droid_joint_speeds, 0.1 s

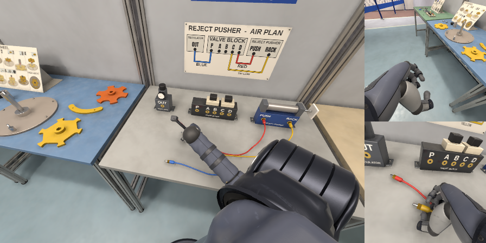R joints -5 20 6 110 -12 -77 87, 482 -419 3, 41 9 -91, 21 -98 -1, 15, tips 17 26 106, 17 68 108, 6 43 75, -10 40 66, -22 39 60. L joints -23 58 38 130 62 -71 67, 438 384 238, 28 -52 -81, -82 -57 8, 14, tips 17 -26 107, 17 -68 108, 7 -43 74, -10 -40 66, -21 -39 60. Torso joints 781. Base. Head -42 45. Camera 110 -54 635, 52 -47 -71, -67 -74 0

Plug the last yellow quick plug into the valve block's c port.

[0.03, -0.01, -0.01, -0.09, -0.01, 0.06, 0.01, 0.85, 0.000, 0.000, 0.000, 0.000, 0.000, 0.000, 0.000, 0.000, 0.000, 0.000, 0.000, 0.000, 0.000, 0.000, 0.000, 0.02, 0.02, -0.03, -0.01, -0.01, 0.01, 0.02, 0.85, 0.000, 0.000, 0.000, 0.000, 0.000, 0.000, 0.000, 0.000, 0.000, 0.000, 0.000, 0.000, 0.000, 0.000, 0.000, 0.000, 0.000, 0.000, 0.00, 0.00, 0.00]
